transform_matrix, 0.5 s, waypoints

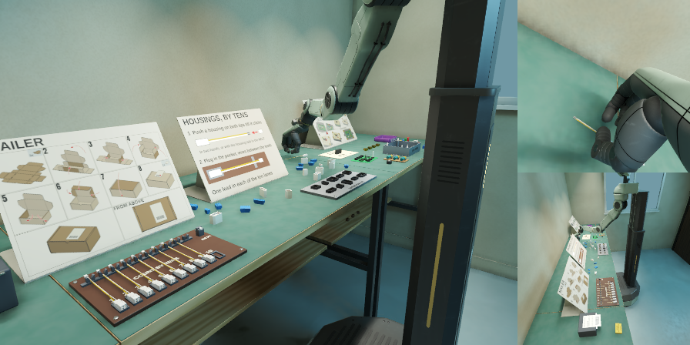R 635 -463 805, 2 0 -100, 94 -34 1, 1, tips 22 42 129, 24 72 131, 8 53 89, -13 48 80. Base. Camera -208 944 1157, 57 -78 -26, -81 -59 -2
matrix: 0.344 0.939 0.016 0.635 0.939 -0.344 -0.001 -0.463 0.005 0.015 -1.000 0.805; gripper: 0.001; thumb: 0.022 0.042 0.129; index: 0.024 0.072 0.131; middle: 0.008 0.053 0.089; ring: -0.013 0.048 0.080
base: 0.000 0.000 0.000

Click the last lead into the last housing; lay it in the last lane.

matrix: 0.371 0.929 0.014 0.636 0.929 -0.371 -0.006 -0.462 0.000 0.015 -1.000 0.785
base: 0.000 0.000 -0.001
